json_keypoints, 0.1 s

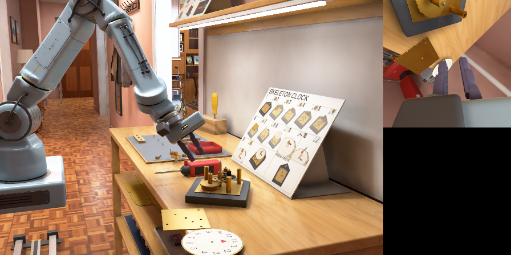R 493 -340 130, 43 -46 -77, 81 -17 56, 19. Base. Camera 171 -1254 387, 32 93 -19, 94 -33 0
{"arm": {"points": [440.7, -283.9, 222.9, 476.8, -336.3, 119.2, 508.5, -342.9, 140.9]}, "base": [0.0, 0.0, 0.000]}

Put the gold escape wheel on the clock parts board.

{"arm": {"points": [474.3, -278.6, 237.3, 498.1, -323.8, 127.0, 531.6, -332.7, 144.8]}}
